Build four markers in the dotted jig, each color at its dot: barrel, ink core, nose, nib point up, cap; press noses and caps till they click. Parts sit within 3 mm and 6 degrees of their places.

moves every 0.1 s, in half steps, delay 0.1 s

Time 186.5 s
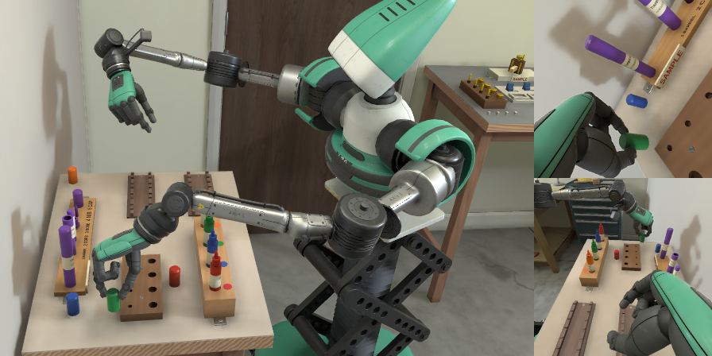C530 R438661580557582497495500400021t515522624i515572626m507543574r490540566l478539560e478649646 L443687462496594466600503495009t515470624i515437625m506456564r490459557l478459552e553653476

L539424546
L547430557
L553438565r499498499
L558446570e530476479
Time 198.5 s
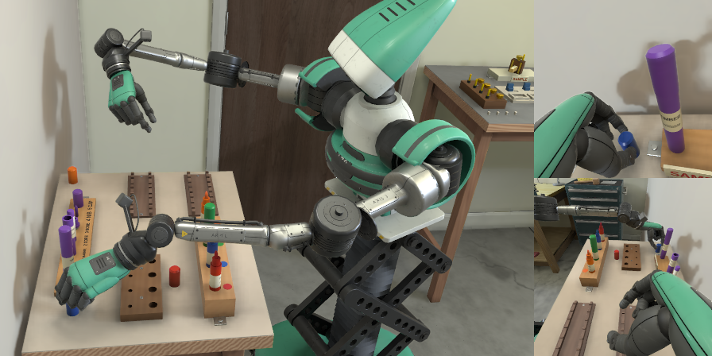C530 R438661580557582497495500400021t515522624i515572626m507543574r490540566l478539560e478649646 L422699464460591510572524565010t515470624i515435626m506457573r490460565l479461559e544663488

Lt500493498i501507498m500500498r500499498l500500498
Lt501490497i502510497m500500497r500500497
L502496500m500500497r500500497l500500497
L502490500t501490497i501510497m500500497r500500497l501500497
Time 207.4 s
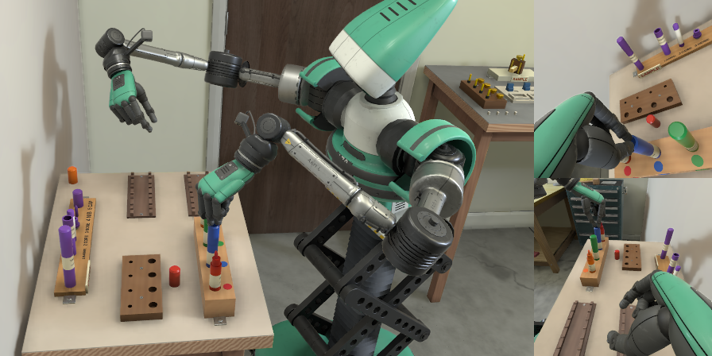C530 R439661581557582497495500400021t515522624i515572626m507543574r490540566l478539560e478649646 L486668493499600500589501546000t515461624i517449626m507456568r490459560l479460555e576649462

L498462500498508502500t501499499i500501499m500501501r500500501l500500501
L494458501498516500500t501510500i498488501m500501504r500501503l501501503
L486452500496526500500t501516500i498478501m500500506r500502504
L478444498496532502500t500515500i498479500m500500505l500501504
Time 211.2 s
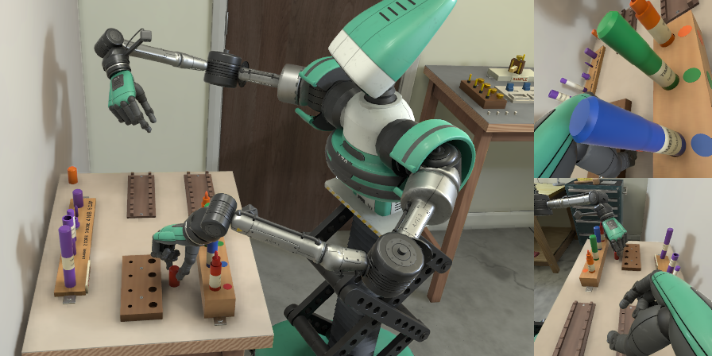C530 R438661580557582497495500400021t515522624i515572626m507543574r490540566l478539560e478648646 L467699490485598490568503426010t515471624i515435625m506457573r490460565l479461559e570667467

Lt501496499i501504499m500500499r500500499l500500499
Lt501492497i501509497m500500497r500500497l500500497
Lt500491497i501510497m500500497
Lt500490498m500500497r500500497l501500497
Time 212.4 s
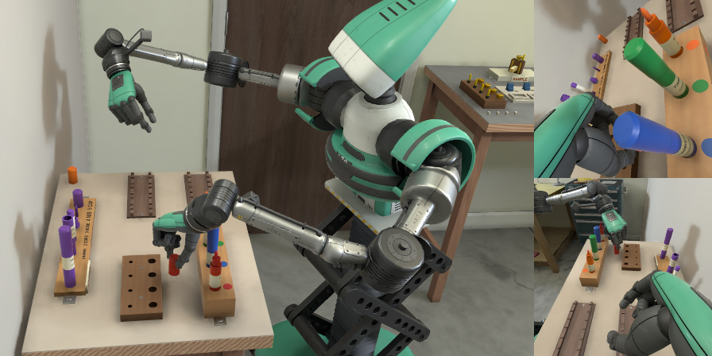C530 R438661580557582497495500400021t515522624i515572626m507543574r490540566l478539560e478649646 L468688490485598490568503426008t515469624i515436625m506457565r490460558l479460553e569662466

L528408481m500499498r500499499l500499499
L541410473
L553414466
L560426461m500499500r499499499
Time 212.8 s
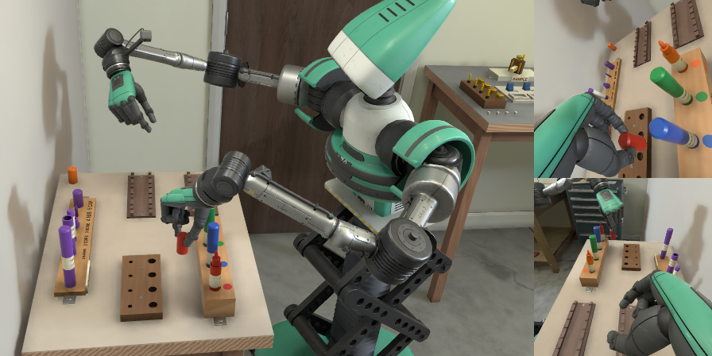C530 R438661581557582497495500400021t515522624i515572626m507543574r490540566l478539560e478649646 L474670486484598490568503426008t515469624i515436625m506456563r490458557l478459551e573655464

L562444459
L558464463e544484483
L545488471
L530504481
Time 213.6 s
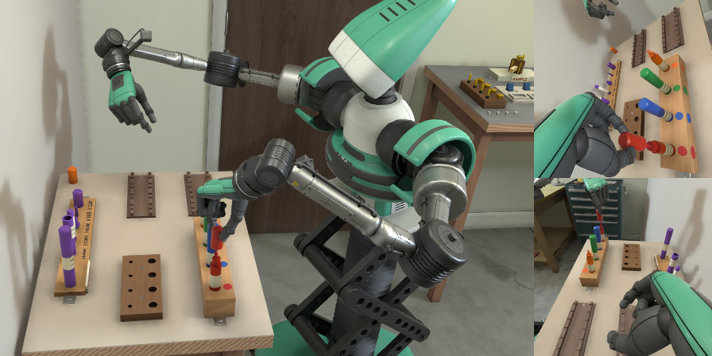C530 R438661580557582497495500400021t515522624i515572626m507543574r490540566l478539560e478649646 L489662476485598490568503426009t515469624i515436625m506455563r490458556l478459551e584653460

hold
hold
L502512500
L502524500
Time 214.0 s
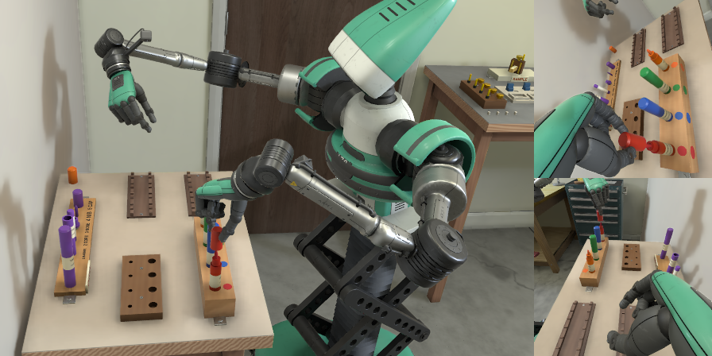C530 R438661580557582497495500400021t515522624i515572626m507543574r490540566l478539560e478649646 L489662476485598490568503426009t515469624i515436625m506455563r490458556l478459551e583653460

L502528498
L502520500
L500516500
L500510502
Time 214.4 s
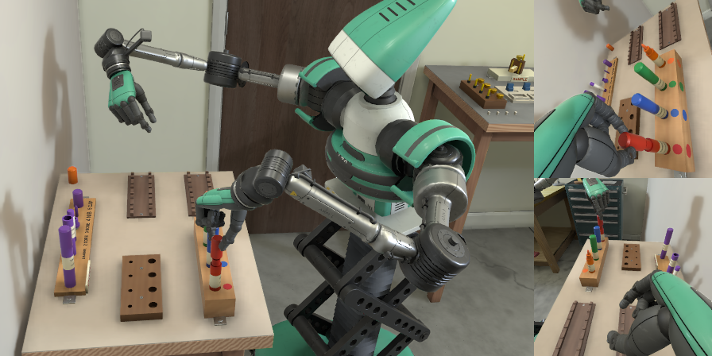C530 R438661580557582497495500400021t515522624i515572626m507543574r490540566l478539560e478649646 L489667476485598490568502426009t515469624i515436625m506455563r490458556l478459551e585655459

L500510500
L500508500
L500506500
hold
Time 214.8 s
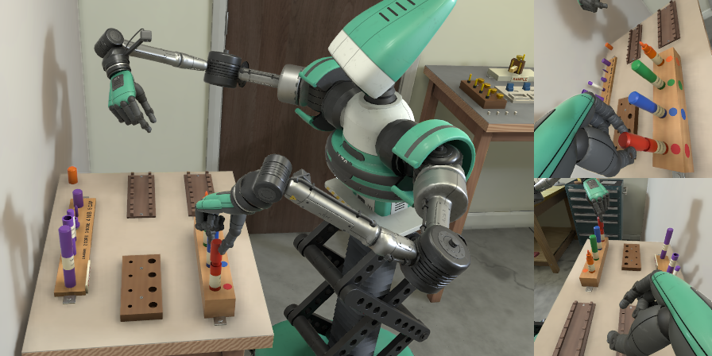C530 R438661580557582497495500400021t515522624i515572626m507543574r490540566l478539560e478649646 L489669476485598490568503426009t515469624i515436625m506455563r490458556l478459551e586656459

hold
Lt502491497r500499500
L502500500
L500508500502500498500
L500514500t501493498i501507498
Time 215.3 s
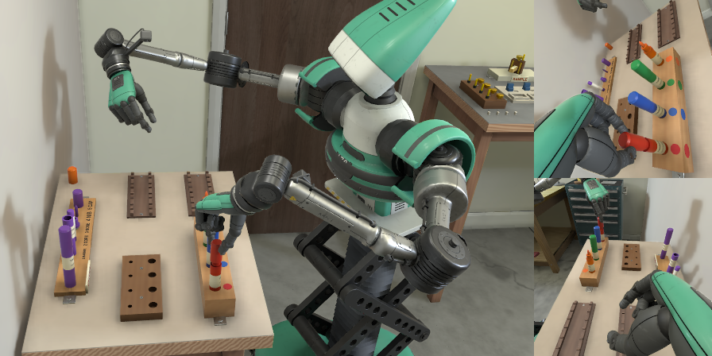C530 R438661581557582497495500400021t515522624i515572626m507543574r490540566l478539560e478649646 L489669476485598490568502426009t515469624i515436625m506455563r490457556l478459551e586656459

Lt500498500i500502500
Lt500501500i500499500
L500494500t500501500i500499500
L500490500t500502500i500498500
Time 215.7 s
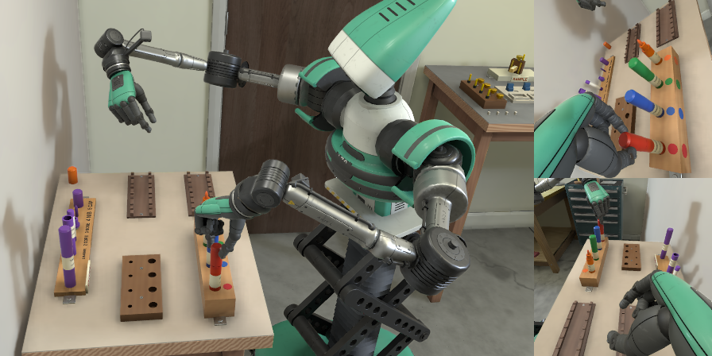C530 R438661580557582497495500400021t515522624i515572626m507543574r490540566l478539560e478649646 L489671476486599491568502426010t515470624i515435625m506455563r490457556l478459551e586657459

L500480502494500503500t500502500i500498500
L499474506490500505500
L500478504t500503500m500501504r500501502l500501502
L500490502i500499500m500502507r500502506l500501503
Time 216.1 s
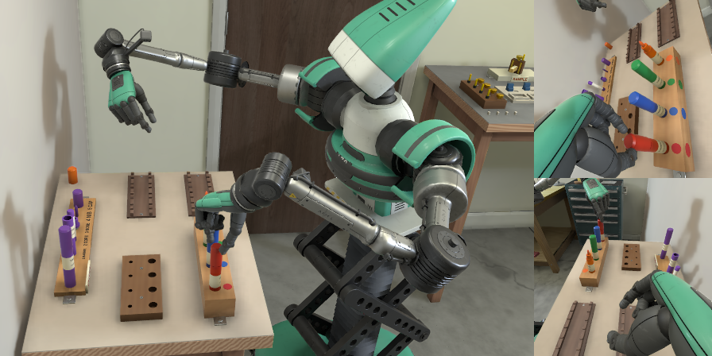C530 R438661580557582497495500400021t515522624i515572626m507543574r490540566l478539560e478649646 L489667477484598487568501426014t515473624i515433625m506455563r490457556l478459551e585655459

Li500499500m500502508r500501504
Lt500498500i500502500m500500508r500501508l501501507
Lt500496500i500504500l501501506
hold
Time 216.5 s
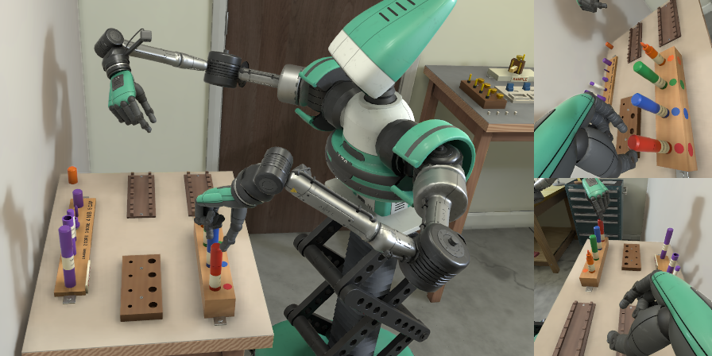C530 R438661580557582497495500400021t515522624i515572626m507543574r490540566l478539560e478649646 L489667477484598487568501426014t515474624i515433625m507457573r490459564l478460557e585655460

Lt500496500i500504500
Lt500497500i500504500
Lt500497500i500504500
Lt499497500i500504500
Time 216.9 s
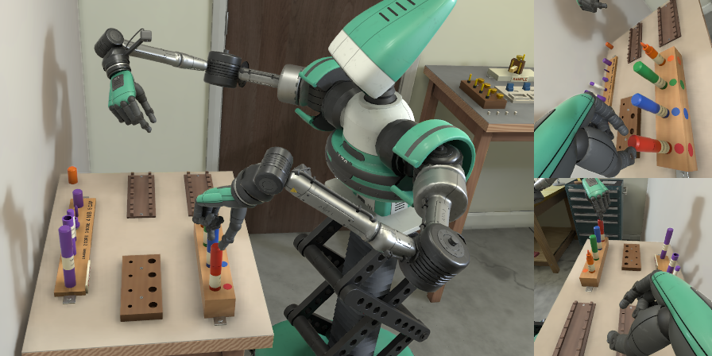C530 R438661580557582497495500400021t515522624i515572626m507543574r490540566l478539560e478649646 L489667477484598487568501426007t515469624i515438625m507456574r490459566l479461560e585655460

Lt500497500i501504500
Lt500497500i501505500
Lt500497500i500505500
Lt500497500i500505500
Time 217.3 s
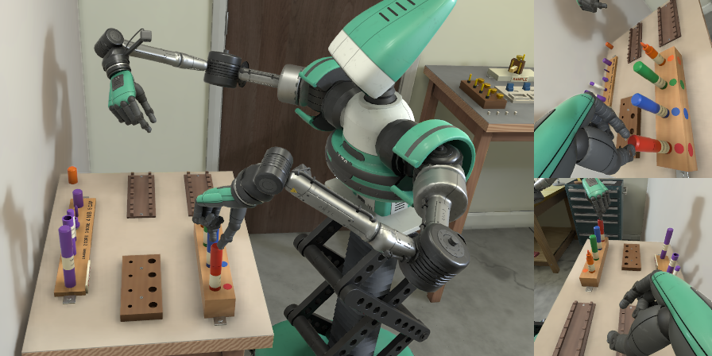C530 R438661580557582497495500400021t515522624i515572626m507543574r490540566l478539560e478649646 L489667477484598487568501426001t515465624i516443625m507456574r490459566l479461560e585655460

Lt500497500i500505500
Lt500496501i501504500
Lt500496500
L500500500t500496500
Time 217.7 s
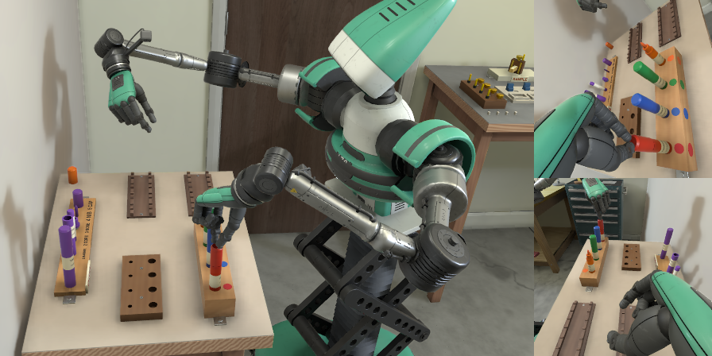C530 R438661580557582497495500400021t515522624i515572626m507543574r490540566l478539560e478649646 L489667477484598487568501426000t515462624i516448626m507456574r490459566l479461560e585655460

L500510500t500497499i500504499
L500520502t500493497i501508497m500500498r500500498l500500499
L502526502t501494498m500500497r500500497l501500497
L502536500t502491498i502510497m500500497
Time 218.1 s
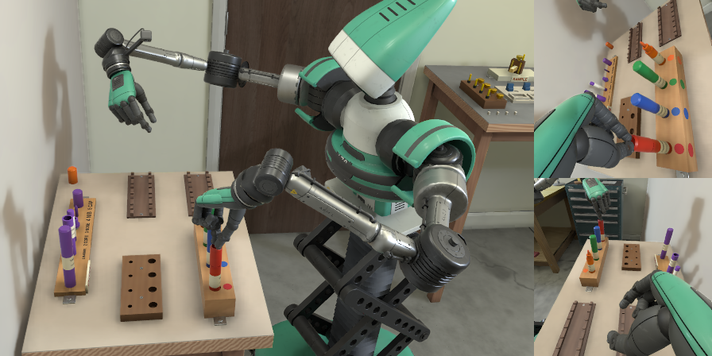C530 R438661581557582497495500400021t515522624i515572626m507543574r490540566l478539560e478648646 L489667477483598486568501426000t514462625i517448626m507456573r490459565l479461559e586656459

L500536496m500500497r500500497l501500497
L497534494500500496500m500500497r500500497l500500498
Lm500500497
hold
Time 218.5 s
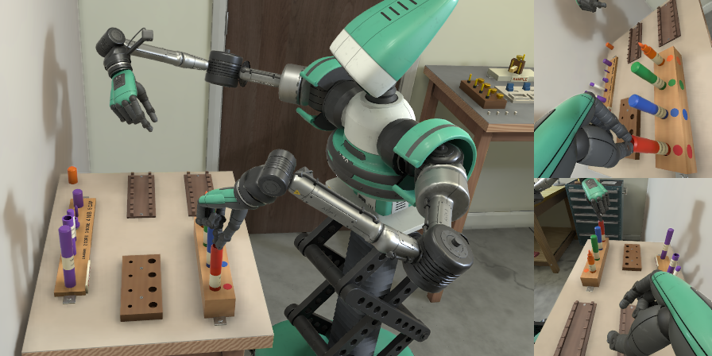C530 R439661581556582496495499400021t515522624i515572626m507543574r490540566l478539560e478649646 L489668477482597486568502427000t513461625i517448626m507456570r490459562l479461556e586656459

R498496496 L497532494m500500498r500499498l500499499
R498474498501500508500 L497516494
R496448500500500516500 L497500494e494492501
R482426500501500524500 L497486494e494486501
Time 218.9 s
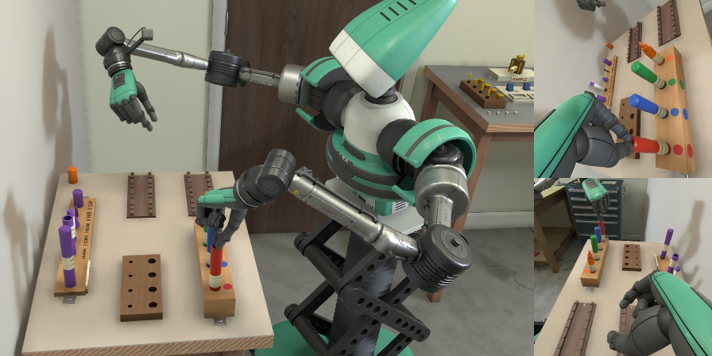C530 R439659581555583497495500400021t515522624i515572626m507543574r490540566l478539560e478648646 L489668477483598486568501426000t513462625i517448626m507456567r490459560l479460555e586656459

R462422500501500530500 L502474498t502491497i501508497
R434448501502500534500 L510464499t501498498i499500499m500500502r500500501l500500501
R410484502502502536500 L518464498502500498500t501509500i498488501m500500505r500501504l501501503
R400526503502502536500 L530472495t501517500i498479500m500500506r500501505
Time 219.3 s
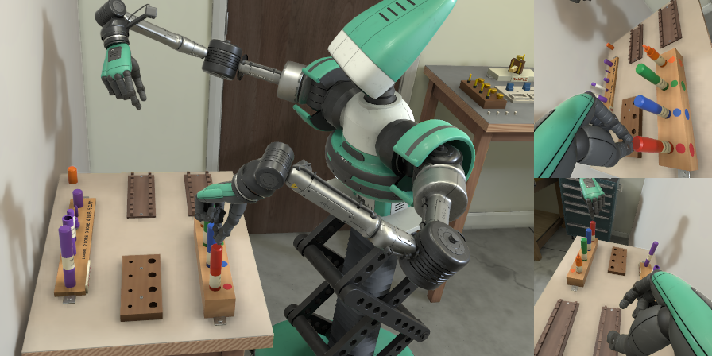C530 R430646581538592497495499400021t515522624i515572626m507543574r490540566l478539560e477639640 L489663477484598486568501426000t514460625i517450625m507456567r490459560l478460555e585654459

R401552501502500538500 L538482494504500496500t501517500m500500505r500501505l501501503
R410572502502500538500 L536496494t500511500i499488500r500500502l500500502
R418580501502500540500 L526504497r500500502l500500502
R424590504502500540500 L514506500r500500501
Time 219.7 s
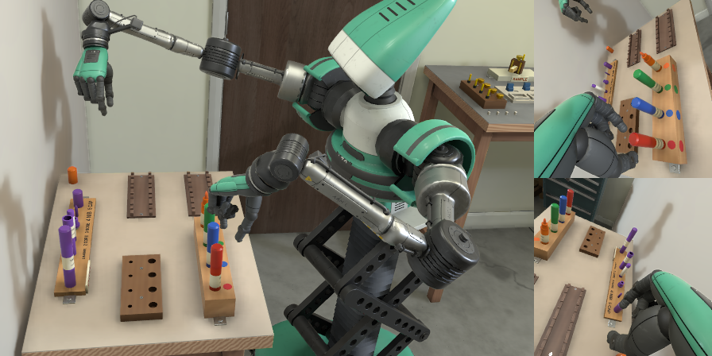C530 R408656581511599497494498400021t515522624i515572626m507543574r490540566l478539560e477636627 L497660476486598488568500426020t515478624i515429625m507456574r490460565l479461559e590653458

R430596504502500538500 L504502502
R438604503502502538500e495556547 L500500500
R448608502502502538500
R464602502502500534500
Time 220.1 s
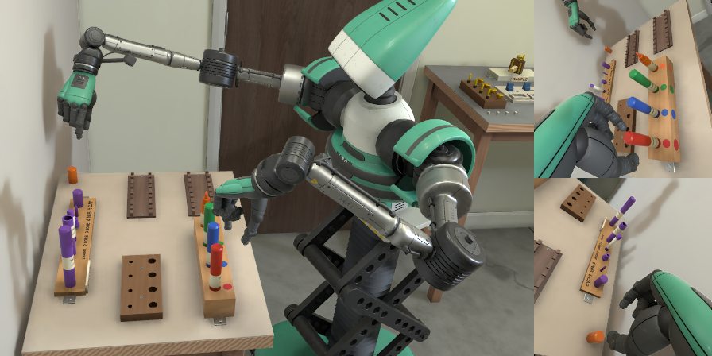C530 R394675582485599499494498400021t515522624i515572626m507543574r490540566l478539560e476646635 L498660476486598488568500426021t515479625i515429626m507456574r490460566l479461560e591653458

R476588501501500528500
R488568499500500522500
R496552500500500516500
R500528500499500510500
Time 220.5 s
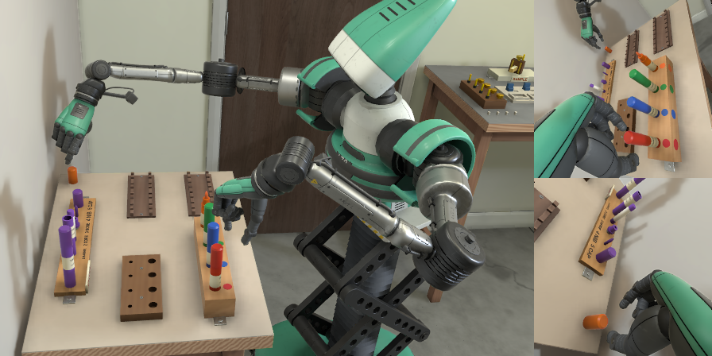C530 R389690582469595500495498400021t515522624i515572626m507543574r490540566l478539560e477654641 L498660476486598488568500426021t515479625i515429626m507456574r490460566l479461560e591653458

hold
hold
hold
R500516500
